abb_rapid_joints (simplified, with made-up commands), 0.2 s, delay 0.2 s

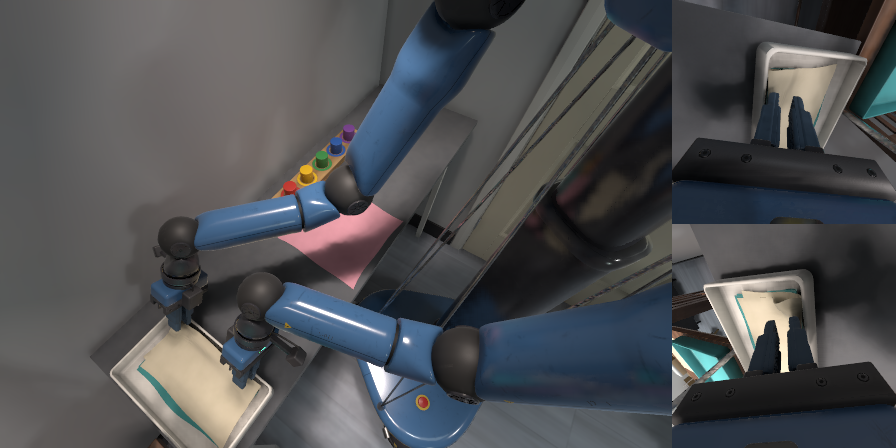R joints 1 20 75 17 -73 -128, 643 -159 64, 38 28 -88, -71 -52 -47, 14. L joints -38 17 79 -27 -88 -18, 531 -5 62, 39 27 -88, 72 51 47, 14. Torso joints 713. Base. Camera 392 158 748, -18 -53 -83, -94 33 -1
T_ROB_R: MoveAbsJ [0.7,19.8,75.5,17.4,-72.7,-128.5], v10, fine, tool0;
T_ROB_R: g_MoveTo 14.4;
T_ROB_L: MoveAbsJ [-37.6,17.0,79.4,-26.8,-87.7,-17.7], v10, fine, tool0;
T_ROB_L: g_MoveTo 14.4;
Set_torso [713.1];
Set_base [0.0,0.0,0.0];

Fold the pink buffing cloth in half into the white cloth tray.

T_ROB_R: MoveAbsJ [0.8,19.5,80.3,16.1,-78.1,-127.0], v100, fine, tool0;
T_ROB_R: g_MoveTo 28.4;
T_ROB_L: MoveAbsJ [-37.9,17.0,83.8,-25.6,-92.4,-19.6], v100, fine, tool0;
T_ROB_L: g_MoveTo 28.4;
Set_base [-0.1,-0.1,0.0];
